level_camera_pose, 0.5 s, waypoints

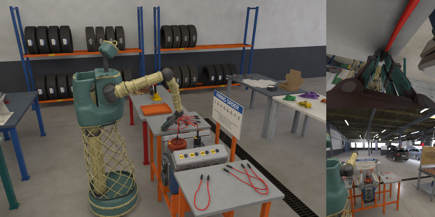R -4 1098 2222, -70 71 -9, 13 0 -99, 15. Base. Camera 1128, 0 37 93, 100 1 0
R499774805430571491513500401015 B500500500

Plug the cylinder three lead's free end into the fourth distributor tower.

R507751794433572482480460411000
